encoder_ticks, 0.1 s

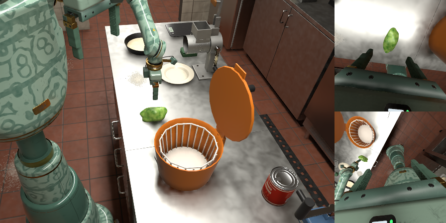R joints 118 2 -84 84 -105 122 -137, 343 59 1557, 0 0 -100, 0 -100 0, 110. L joints -8 81 -39 105 78 -57 85, 229 472 1081, 0 0 -100, 66 -75 0, 92. Torso joints 679. Camera 765 -359 1905, -35 63 -69, 85 53 5
3390,2067,1088,3001,857,3438,495,110,1956,2967,1604,3244,2933,1400,3010,92,679

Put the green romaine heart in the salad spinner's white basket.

3394,2067,1082,3001,865,3430,497,110,1958,2966,1603,3243,2933,1399,3010,92,677
